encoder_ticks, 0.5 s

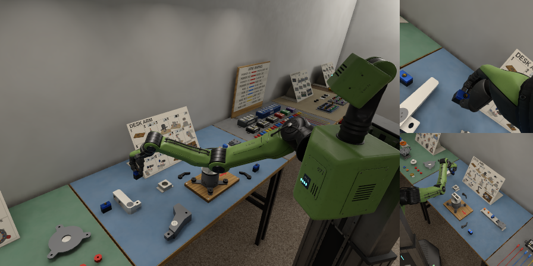R joints 40 31 67 -81 40, 620 -497 129, 0 -1 -100, 57 -82 1, 15, tips 15 31 124, 24 60 125, 6 61 125, -10 42 57. Torso joints 712. Base. Camera 600 458 826, -24 -85 -46, -97 24 6
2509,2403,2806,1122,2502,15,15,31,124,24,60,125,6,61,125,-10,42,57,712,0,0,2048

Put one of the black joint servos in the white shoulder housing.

2550,2427,2962,912,2509,1,17,50,118,22,49,121,6,53,121,-10,43,56,712,0,0,2048
